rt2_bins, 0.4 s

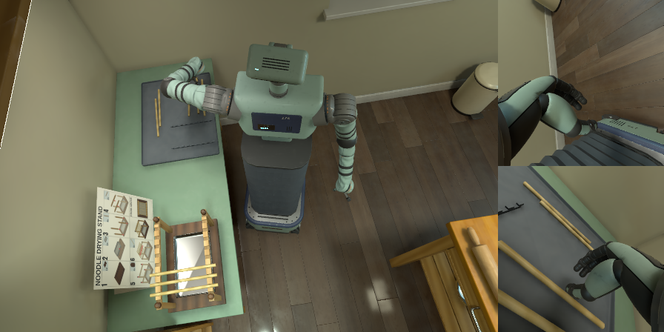R -337 -546 871, 4 -1 -100, 18 -98 1, 23, tips 13 22 104, 18 58 106, 4 57 105. L 38 354 556, 5 -40 -92, 79 -55 28, 30, tips 13 -18 104, 17 -61 105, 3 -60 105. Base. Camera 723 39 2300, -40 -11 -91, -12 99 -6

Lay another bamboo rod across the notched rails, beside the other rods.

0 122 131 112 130 132 132 183 128 128 128 128 128 128 128 128 128 128 128 128 128 128 128 161 128 128 128 128 128 128 128 128 128 128 128 128
